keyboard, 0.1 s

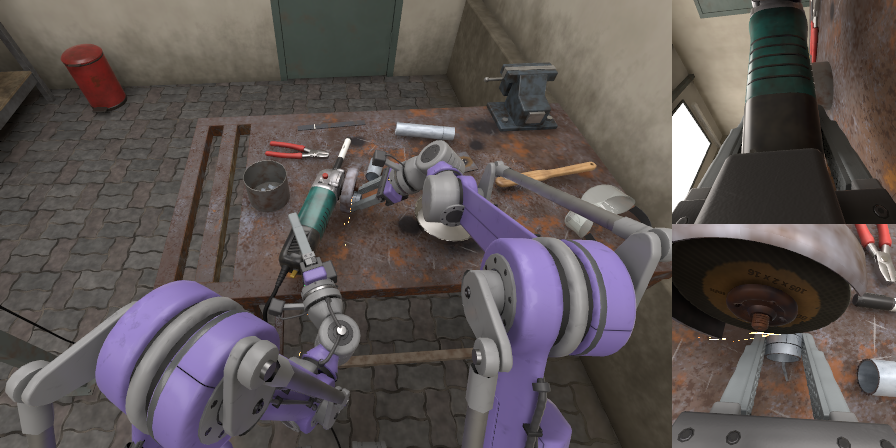R 44 645 550, -66 72 23, 27 -6 96, 36. L -82 582 418, -35 -3 94, -1 100 3, 59. Camera 665, 0 80 60, 100 0 0

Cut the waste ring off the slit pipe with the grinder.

R> x10 L> a1 r2 s1 x9
